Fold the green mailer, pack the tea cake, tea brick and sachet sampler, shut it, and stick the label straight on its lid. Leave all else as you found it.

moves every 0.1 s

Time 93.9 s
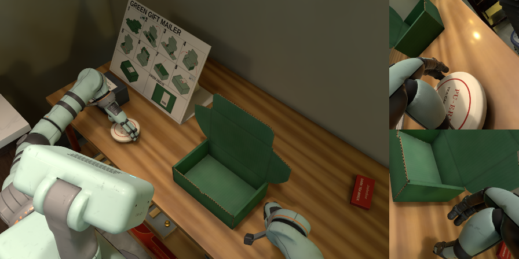C550 R543734361501600500508500600036t512515605i518564605m504564605e570705271 L435756463502600499418503557081t495512599i518399597m504406603e383718415

L504445496
L514452489e498482507
L526466481
L539481473
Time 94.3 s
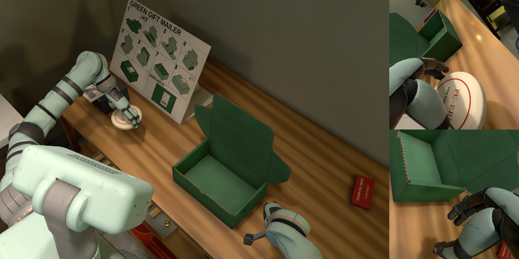C550 R543734361501600501508499600036t512515605i518564605m504564605e570705271 L441736458502600499418502557081t495512599i518399597m504406603e381710418

L548492467
L552497464
L553498463e527516503
L553497464e532516503
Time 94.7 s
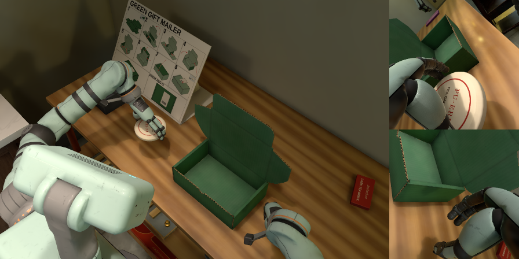C550 R544734361501600500508500600036t512515605i518564605m504564605e570705271 L463735443502600499418502557081t495512599i518399597m504406603e389715419

L553497464e535513502
L554498463e538511501
L553498463e541510500
L553498463e543509499
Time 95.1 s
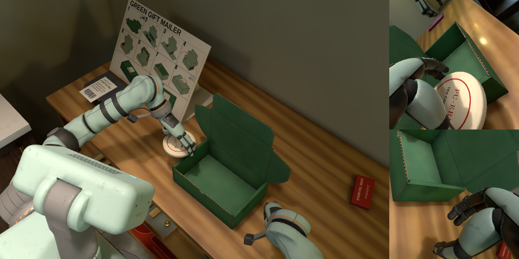C550 R544734361501600500508499600036t512515605i518564605m504564605e570705271 L486735427502600499418502557081t495512599i518399597m504406603e405719420

L553498464e546507497
L553498464e547505494
L550499465e546504490
L537510473
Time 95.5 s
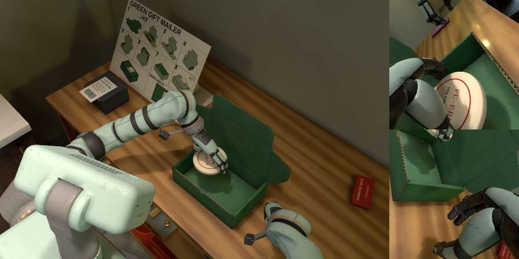C550 R544734361501600501508499600036t512515605i518564605m504564605e570705271 L508735411502600499418502557081t495512599i518399597m504406603e424721417

L522524483
L509536493
L502541498
L499539499
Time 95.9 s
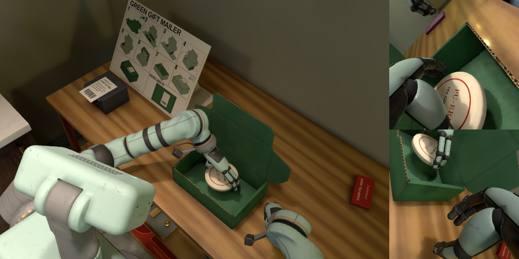C550 R544734361500600501508499600036t512515605i518564605m504564605e570705271 L514749407502600498418503557081t495512599i518399597m504406603e428729411

L499533499
L499522500
L499512499
L498505499
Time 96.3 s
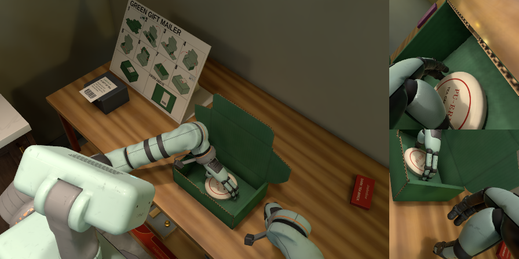C550 R544734361500600501508499600036t512515605i518564605m504564605e570705271 L514761407502600499418503557081t495512599i518399597m504406603e427734407

hold
L499499500
hold
Lt500488504m500513502
Lt500496501m500504501
Lt500500499m500499500
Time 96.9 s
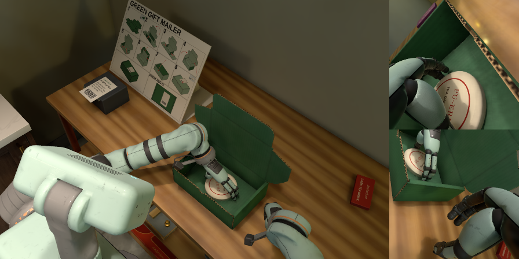C550 R544734361500600501508499600036t512515605i518564605m504564605e570705271 L514761407503600499418503557081t495513599i518399597m504405602e427734407

Lt500501499i500498499m500499499
Lt500502499i500497498m500499499
Lt499502499m500499499
Lt500501499i500501500m500499499
Li500503502
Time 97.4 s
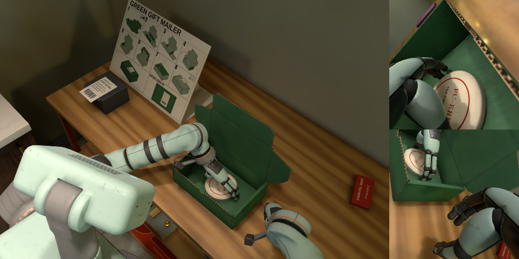C550 R544734361500600501508499600036t512515605i518564605m504564605e570705271 L514761407503600499418503557081t495515598i518397595m504403601e427734407

L499494500t504503499i500504502m500498498
L499476500t509505500i500503503e504493506
L499458500t513505500
L499450499t512504501i500501501
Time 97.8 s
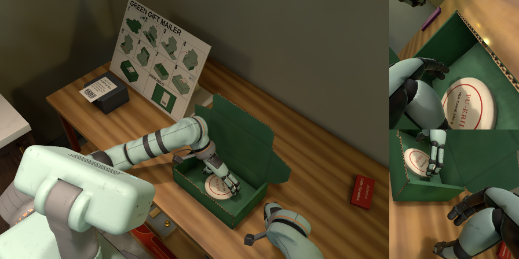C550 R544734361500600501508499600036t512515605i518564605m504564605e570705271 L514752407503600499418503557081t503518597i518400598m504401599e428731410

L497451501500499500500t509502500
L483464509499493500500t505501500
L467478518499487501500e469493511
L454488526500482501500e456499507
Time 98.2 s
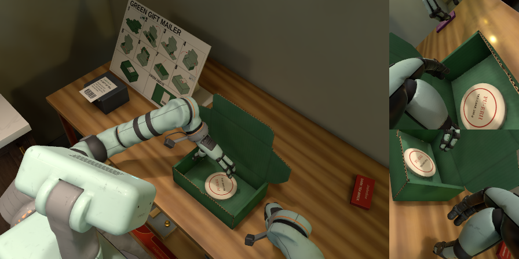C550 R544734361500600501508499600036t512515605i518564605m504564605e570705271 L507736411502600499412502548081t512520598i518401598m504401599e421723417

L447494531500478501500t501500500e446500504
L444497532500477501500e444498500
L445497532500477501500e446495496
L445497532500477502500e448493493
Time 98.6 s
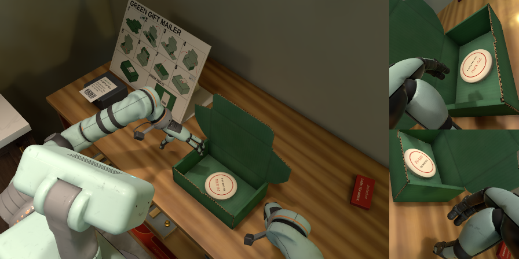C550 R544734361500600501508499600036t512515605i518564605m504564605e570705271 L484734426502600500401502516081t513520598i518401598m504401599e397722417

L448497531500478502500e454492491
L462498522500484501500
L479499512500492501500
L491499505500496501500
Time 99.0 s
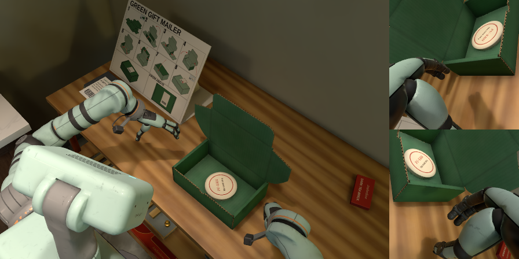C550 R543734361501600501508499600036t512515605i518564605m504564605e570705271 L468733436501600500400501492081t513520598i518401598m504401599e382719415

L497499501
hold
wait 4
L499499499
hold
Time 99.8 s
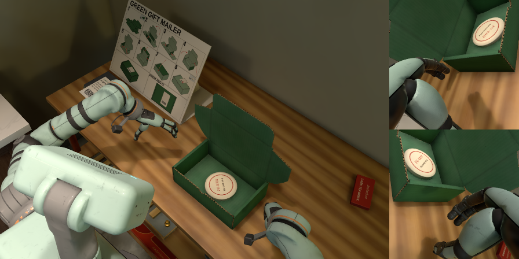C550 R544734361501600501508499600036t512515605i518564605m504564605e570705271 L467734437501600500400501491081t513520598i518401598m504401599e381719414

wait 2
Lt500500501i500501501m500500501
Lt500497502i500504503m500503502
Lt502493504i500508505m500506504
Lt500491504i500509505m500509505
hold
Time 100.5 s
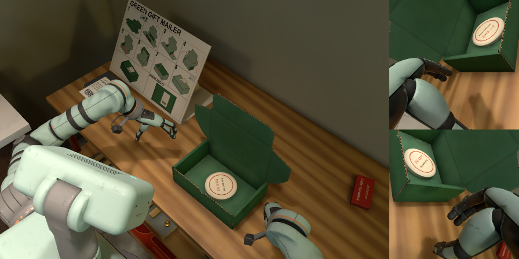C550 R544734361501600501508499600036t512515605i518564605m504564605e570705271 L467734437500600500400501491081t514515601i518407603m504406603e381719414

Lt499496502
hold
hold
hold
hold
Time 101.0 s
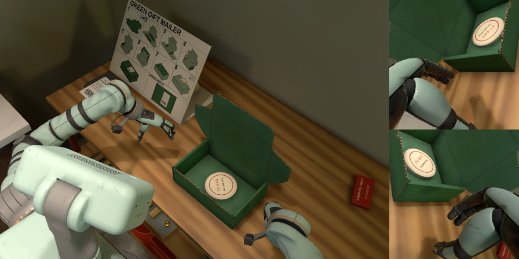C550 R544734361501600501508499600036t512515605i518564605m504564605e570705271 L467734437500600500400501491081t513511603i518411604m504410605e381719414

Re493521504
Re484542509
Re478549512
Re473548516
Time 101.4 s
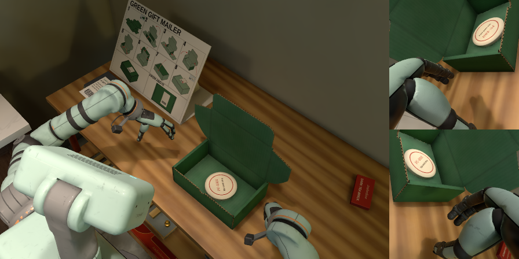C550 R544734361500600501508499600036t512515605i518564605m504564605e564719274 L467734437500600500400500491081t513511603i518411604m504410605e381719414

Re469546520
Re465542523
Re461538526
Re457533529
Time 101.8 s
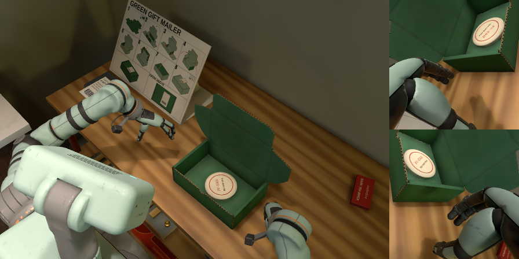C550 R544734361500600501508499600036t512515605i518564605m504564605e550738283 L467733437500600500400501491081t513511603i518411604m504410605e381719414

Re460526528
hold
hold
hold
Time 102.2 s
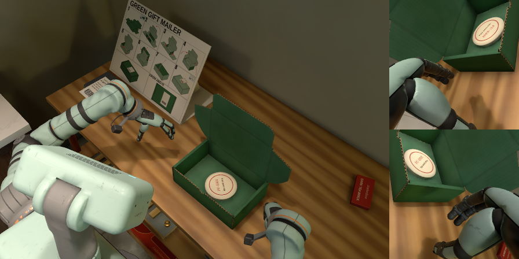C550 R543734361500600501508499600036t512515605i518564605m504564605e540744290 L467734437501600500400501491081t513511603i518411604m504410605e381719414

hold
R499494499e524481485 L500494499e493480505
R499486499e556444463 L500487498e482448509
R500481498e562416456 L499481498501500500500e482433508
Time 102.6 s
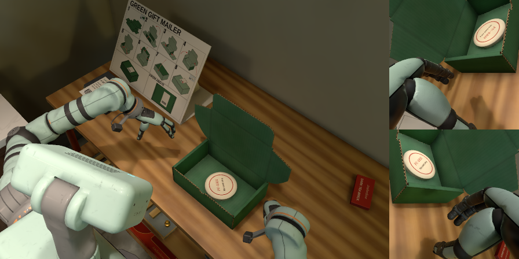C550 R543731362501600500508500600036t512515605i518563605m504564605e552733282 L467731437500600500400500491081t513511603i518411604m504410605e377708417

R501483496e547413465 L499482498e488440505
R501490497e531429477 L499489499e494457504
R501497499e518455488 L499497501e498476503
R501500501e507481495 L500501501499500500500e500492502
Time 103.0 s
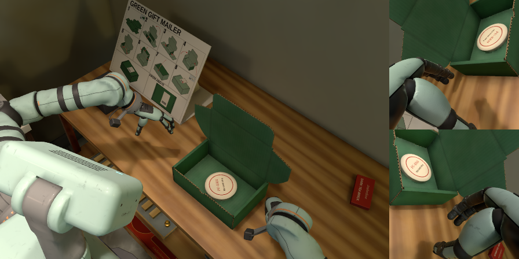C550 R543727361501600500508500600036t512515605i518563605m504564605e567702271 L467726437500600501400500491081t513511603i518411604m504410605e373689418

hold
R500498499 L500498499
hold
B501502504
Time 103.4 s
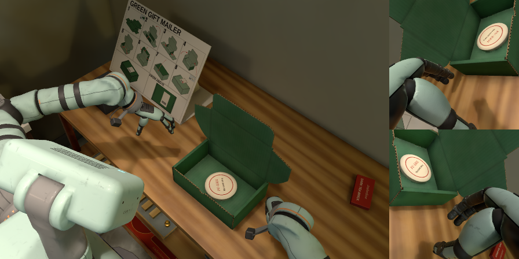C550 R544727361501600500508499600036t512515605i518563605m504564605e567701271 L467727437500600500400500491081t513511603i518411604m504410605e373688418

B502509516
B505519532
L496500503 B507528547
B508533558
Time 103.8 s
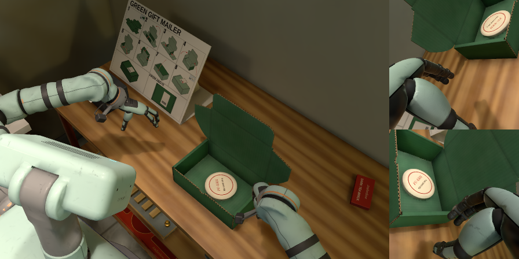C550 R534727376500600501499499600036t512515605i518563605m504564605e565701289 L451726444500600501402500482081t513511603i518411604m504410605e358688418

B508535562
R499498498500500500500 B508534559
R501498495 B507529550
B505521536
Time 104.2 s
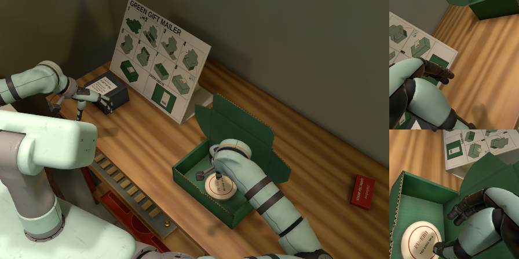C550 R509727404501600500482500598036t512515605i518563605m504564605e556701322 L415727457500600500406500465081t513511603i518411604m504410605e330688414

B502511518
B499497505
B494481500
B490469499
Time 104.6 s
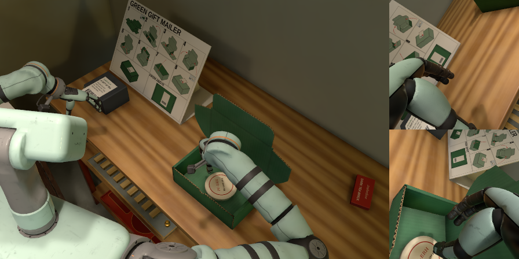C550 R507727406501600500478500598036t512515605i518563605m504564605e557701325 L411727456501600500408500462081t513511603i518411604m504410605e328688410

B489466499
B491472499
B495485499
hold
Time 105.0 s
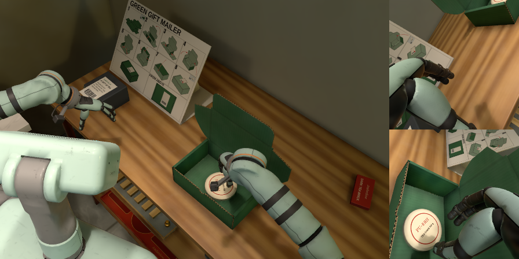C550 R519727395499600501479499598036t512515605i518563605m504564605e565701317 L423726445499600501407500462081t513511603i518411604m504410605e337688402

hold
hold
hold
hold
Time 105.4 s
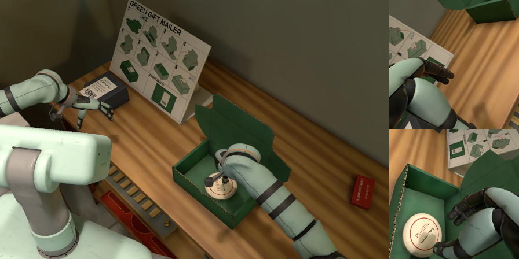C550 R516727398500600500479500598036t512515605i518563605m504564605e565701317 L421727448500600500407500462081t513511603i518411604m504410605e337688402

hold
hold
hold
hold
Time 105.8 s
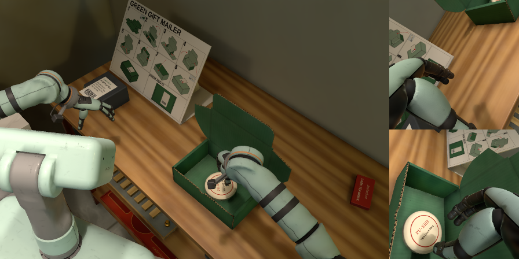C550 R517727397500600500479500598036t512515605i518563605m504564605e565701317 L421727447500600500407500462081t513511603i518411604m504410605e337688402

R522500483502514502500t501498500i500502500m500502500
R546501467505527504500t501492500i500508500m500508500
R554501460506531504500t500487500i500513500m500513500e511487434
R553501460505532504500t500483500i500517500m500517500e505484438
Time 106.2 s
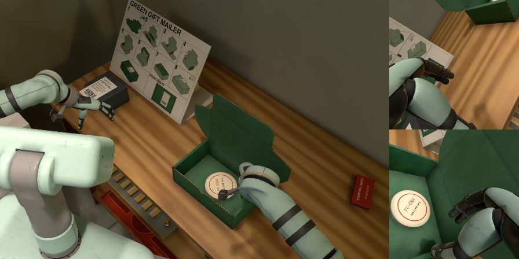C550 R532728386497600507511494599049t513509605i518570605m504571605e569697297 L421727447500600500407500462081t513511603i518411604m504410605e337688402

R552502463505533504500t500482499i500517499m500518500
R552502467505533504500t500486498i500513499m500514500
R552502478505532504500
R553503490505532504500
